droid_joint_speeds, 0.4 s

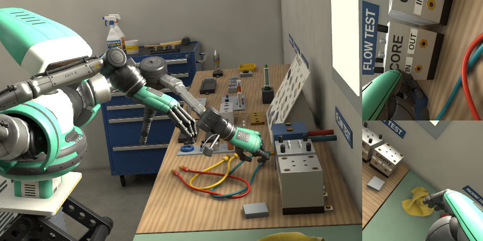R joints 9 116 27 124 101 -69 46, 437 -263 1142, 0 0 -100, 100 0 0, 96, tips 15 -12 123, 21 106 124, 4 106 125, -13 107 122, -28 104 102. L joints 108 31 -115 91 46 -66 46, 639 166 903, 19 54 -82, -94 34 0, 8, tips 18 -31 107, 18 -64 108, 6 -44 74, -10 -41 66, -21 -39 60. Torso joints 229. Base. Camera 643 -1457 1537, -13 95 -28, 99 11 -10

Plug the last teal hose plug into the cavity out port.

[0.00, 0.00, 0.00, 0.00, 0.00, 0.00, 0.00, 0.00, 0.000, 0.000, 0.000, 0.000, 0.000, 0.000, 0.000, 0.000, 0.000, 0.000, 0.000, 0.000, 0.000, 0.000, 0.000, -0.02, -0.05, 0.01, -0.04, -0.01, -0.08, 0.08, 0.92, 0.000, 0.000, 0.000, 0.000, 0.000, 0.000, 0.000, 0.000, 0.000, 0.000, 0.000, 0.000, 0.000, 0.000, 0.000, 0.000, 0.000, 0.000, 0.000]
